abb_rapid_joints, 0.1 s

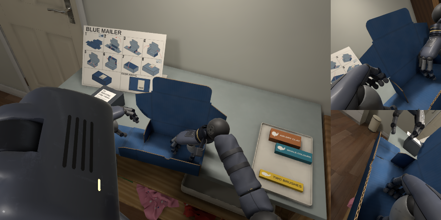R joints 46 23 -48 88 71 -77 -36, 522 -34 817, -3 0 -100, 15 99 0, 52, tips 10 15 124, 21 81 126, 4 83 125, -12 81 122, -27 83 109. L joints 6 42 -10 129 43 -54 22, 495 179 911, 31 -38 -87, -87 25 -42, 52, tips 15 -13 124, 21 -80 126, 4 -80 126, -13 -81 122, -27 -83 109. Torso joints 643. Base. Camera -27 -184 1601, 67 28 -69, 40 -92 1
T_ROB_R: MoveAbsJ [46.4,23.0,-47.9,88.3,71.5,-76.5,-35.9], vmax, fine, tool0;
T_ROB_R: g_MoveTo 52.2;
T_ROB_R: Set_thumb [10.2,14.9,124.3];
T_ROB_R: Set_index [20.9,81.1,125.5];
T_ROB_R: Set_middle [4.0,83.1,124.7];
T_ROB_R: Set_ring [-12.1,81.0,122.0];
T_ROB_R: Set_little [-27.4,82.7,109.2];
T_ROB_L: MoveAbsJ [6.1,42.3,-9.8,129.2,43.4,-53.9,22.3], vmax, fine, tool0;
T_ROB_L: g_MoveTo 51.9;
T_ROB_L: Set_thumb [14.9,-13.4,124.3];
T_ROB_L: Set_index [21.0,-80.4,125.5];
T_ROB_L: Set_middle [4.5,-80.3,125.6];
T_ROB_L: Set_ring [-12.8,-80.6,122.0];
T_ROB_L: Set_little [-27.2,-83.0,109.2];
Set_torso [643.1];
Set_base [0.0,0.0,0.0];

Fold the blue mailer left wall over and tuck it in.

T_ROB_R: MoveAbsJ [44.7,23.1,-48.5,87.1,70.2,-75.3,-35.4], vmax, fine, tool0;
T_ROB_R: g_MoveTo 56.5;
T_ROB_R: Set_thumb [17.4,13.8,125.2];
T_ROB_R: Set_index [20.3,83.1,126.3];
T_ROB_R: Set_middle [3.0,87.1,127.7];
T_ROB_R: Set_ring [-12.1,81.1,122.0];
T_ROB_R: Set_little [-27.0,82.9,109.1];
T_ROB_L: MoveAbsJ [12.0,46.4,-16.1,131.1,46.1,-58.6,15.8], vmax, fine, tool0;
T_ROB_L: g_MoveTo 52.4;
T_ROB_L: Set_thumb [14.9,-12.8,124.7];
T_ROB_L: Set_ring [-12.7,-80.8,122.0];
Set_torso [641.7];
Set_base [-0.1,0.0,0.0];
